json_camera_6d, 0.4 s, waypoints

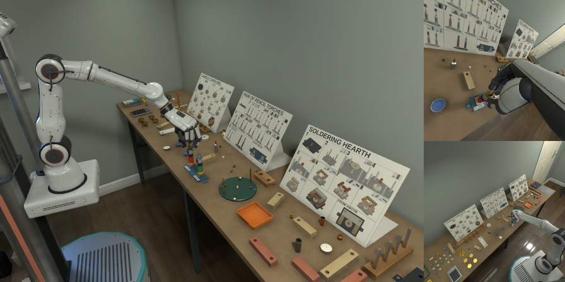R -113 16 1432, 6 88 47, 95 9 -29, 26, tips 21 43 177, 33 89 178, 9 90 178, -14 58 91, -30 56 81. Base. Camera 827, -7 -88 -48
{"arm": {"position": [-0.113, 0.016, 1.432], "rotation": [0.293, -0.466, 0.835, 0.954, 0.089, -0.286], "gripper": 0.026, "thumb": [0.021, 0.043, 0.177], "index": [0.033, 0.089, 0.178], "middle": [0.009, 0.090, 0.178], "ring": [-0.014, 0.058, 0.091], "little": [-0.030, 0.056, 0.081]}, "base": [0.000, 0.000, 0.000]}

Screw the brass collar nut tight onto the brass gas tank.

{"arm": {"position": [-0.111, 0.015, 1.431], "rotation": [-0.057, -0.470, 0.881, 0.996, -0.092, 0.015], "gripper": 0.025, "thumb": [0.021, 0.043, 0.177], "index": [0.033, 0.089, 0.179], "middle": [0.009, 0.090, 0.178], "ring": [-0.014, 0.057, 0.093], "little": [-0.030, 0.056, 0.084]}, "base": [0.000, 0.000, 0.000]}
